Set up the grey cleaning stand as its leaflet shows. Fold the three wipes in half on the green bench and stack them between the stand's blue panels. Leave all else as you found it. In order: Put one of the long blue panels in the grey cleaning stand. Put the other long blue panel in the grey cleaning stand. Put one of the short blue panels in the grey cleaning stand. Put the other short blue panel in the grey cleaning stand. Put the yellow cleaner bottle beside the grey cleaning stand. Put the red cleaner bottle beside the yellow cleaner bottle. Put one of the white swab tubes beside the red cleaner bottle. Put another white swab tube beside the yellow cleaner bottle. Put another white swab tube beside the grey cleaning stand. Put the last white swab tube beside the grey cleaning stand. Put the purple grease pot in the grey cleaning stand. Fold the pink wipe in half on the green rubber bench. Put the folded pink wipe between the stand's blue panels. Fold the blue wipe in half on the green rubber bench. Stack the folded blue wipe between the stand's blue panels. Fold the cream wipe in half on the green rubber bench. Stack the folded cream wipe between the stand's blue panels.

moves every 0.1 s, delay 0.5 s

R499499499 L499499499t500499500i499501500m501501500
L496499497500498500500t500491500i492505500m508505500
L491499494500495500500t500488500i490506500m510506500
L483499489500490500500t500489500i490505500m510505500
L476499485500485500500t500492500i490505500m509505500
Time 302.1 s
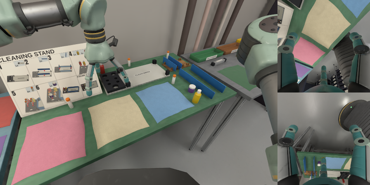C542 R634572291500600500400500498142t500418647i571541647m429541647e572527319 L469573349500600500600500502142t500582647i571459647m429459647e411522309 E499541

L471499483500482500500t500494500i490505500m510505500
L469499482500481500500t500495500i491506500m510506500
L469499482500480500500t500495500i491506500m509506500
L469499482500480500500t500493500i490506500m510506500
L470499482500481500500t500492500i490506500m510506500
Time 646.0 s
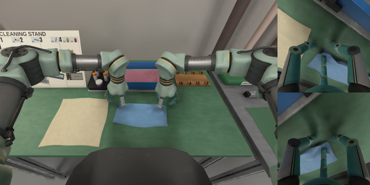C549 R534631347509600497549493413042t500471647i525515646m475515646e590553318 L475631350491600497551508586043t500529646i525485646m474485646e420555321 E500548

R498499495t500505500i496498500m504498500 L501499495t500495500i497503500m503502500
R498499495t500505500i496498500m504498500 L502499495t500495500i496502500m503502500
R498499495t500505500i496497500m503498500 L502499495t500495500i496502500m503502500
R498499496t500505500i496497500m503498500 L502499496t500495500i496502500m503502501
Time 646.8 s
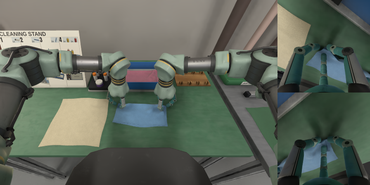C549 R533631344509600497549493413019t500484647i516510646m484509646e590554318 L477631347491600497551508586021t500516647i517490646m483490646e420555321 E500548

Rt500506500i495497500m504497500 L501499496t500494499i496503500m504503500
Rt500507499i494497499m505497500 Lt500493499i495503500m504503500
Rt500502499i493496499 Lt500497498i494504499m505504499
R500500498499500500500t500502498i492496498m506496499 L500500498i494503499m505504499
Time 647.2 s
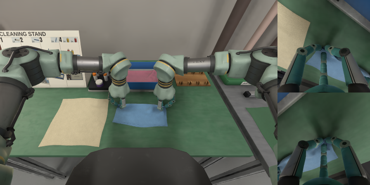C549 R532631343509600497549493413008t500490647i512507647m488507647e589554318 L478631346491600497551507586011t500511647i512493647m487492647e420555321 E500548

R500501498t500508496i493496496m507495496 Lt500498498i493504499m506505499
Rt500514493i487493491m514492491 Lm502502499
Rt500519490i481490485m520488485 Lt500499500i492504499
Ri481489486m521487485 Lt500496498i492503495m507504496
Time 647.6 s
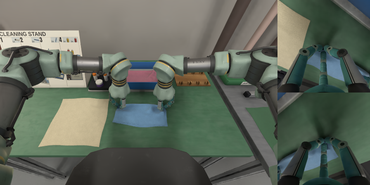C549 R532631343509600497549493413004t500492649i509505648m490506648e589554318 L478631346491600497551507586006t500509648i510494648m489493648e420555321 E500548

Rt500518490 Lt500490495i485507490m515509492
Lt500485492i479511485m522512487
Lt500484491i478511484m523513485
hold
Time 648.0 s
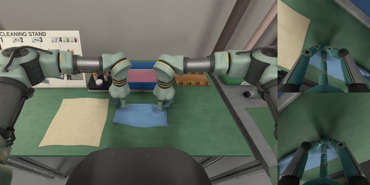C549 R532631343508600497549493413000t500494647i506504646m491506648e589554318 L478631346491600497551508586003t500509647i507497649m490494648e420555321 E500548

hold
R501499498 L500499499
R501498498 L500497499
R501495498 L500494499
R500492497 L500490498
R500488497501500500500 L499487497501500499500
R500485496502500501500 L499485495
R500481494503500502500 L499482492503500498500
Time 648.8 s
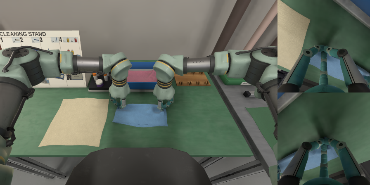C549 R532631342509600497549493413000t500495647i506504646m492506648e589554318 L478631345491600496551508586000t500507646i507499648m491495647e420555321 E500548

R500479492503500502500 L500480489504500498500
R501480492503500502500 L500481489504500498500
R501484493503500502500 L500484490502500498500
R500490496 L500490494
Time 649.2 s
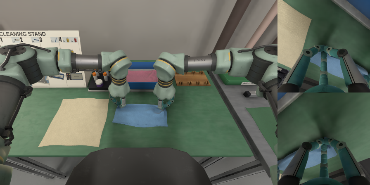C549 R532628342508600497549494413000t500495647i506504646m492506648e590551318 L478627345492600497551507586000t500507646i506499647m491495647e419553321 E500548

hold
hold
R500499499 L500499499
hold
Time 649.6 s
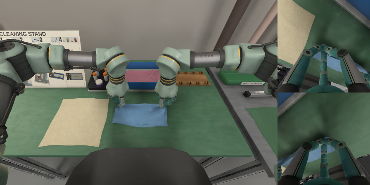C549 R532621340506600501549498413000t500495647i506504646m492506648e593548316 L478621342494600502551502586000t500507646i506499647m491495647e416549320 E500548

R500498498 L500498498
R500493496501500500500 L500493496502500500500
R500486494503500500500 L500486493503500499500
R500477493505500501500 L500477490505500499500
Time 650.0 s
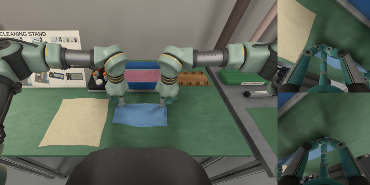C549 R532620339505600502549499413000t500495647i506504646m492506648e594547316 L478620341495600501551502586000t500507646i506499647m491495647e415549319 E500548

R500471492506500501500 L500471489506500499500
R500467494506500501500 L500467491507500499500
R501467495507500501500 L500467494506500499500
R501467500507500501500 L500467499507501499500
R500468503508500502500 L500468503508501498500
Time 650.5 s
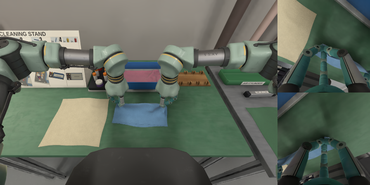C549 R532618338505600504549501413000t500495647i506504646m492506648e595545315 L478618340495600504551499586000t500507646i506499647m491495647e414547318 E500548

R500468508508500502500 L500468508509501498500
R500470511509500502500 L499470511508500498500
R500474512508500501500 L500473512507500498500
R500480511506500501500 L500480511506500498500
